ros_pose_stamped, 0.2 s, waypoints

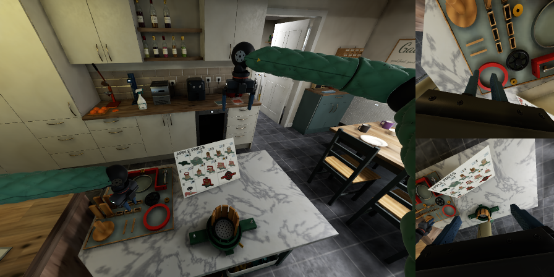R 760 -205 571, 0 0 -100, 0 -100 0, 110. L 580 320 167, 0 0 -100, 90 -44 0, 26. Base. Camera 153 -7 823, 82 -9 -56, -10 -99 0
right_pose: {position: {x: 0.7601, y: -0.2054, z: 0.5713}, orientation: {x: 1.000, y: 0.000, z: -0.001, w: 0.001}}
right_gripper: {position: 0.1100}
left_pose: {position: {x: 0.5803, y: 0.3204, z: 0.1672}, orientation: {x: -0.848, y: -0.530, z: 0.002, w: 0.000}}
left_gripper: {position: 0.0257}
base: {forward: 0.0000, left: 0.0000, turn_left: 0.000}

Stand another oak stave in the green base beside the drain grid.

right_pose: {position: {x: 0.7605, y: -0.2051, z: 0.5716}, orientation: {x: 1.000, y: -0.001, z: 0.000, w: 0.000}}
left_pose: {position: {x: 0.6105, y: 0.4178, z: 0.1672}, orientation: {x: -0.752, y: -0.659, z: 0.000, w: -0.002}}
base: {forward: 0.0003, left: -0.0001, turn_left: 0.000}
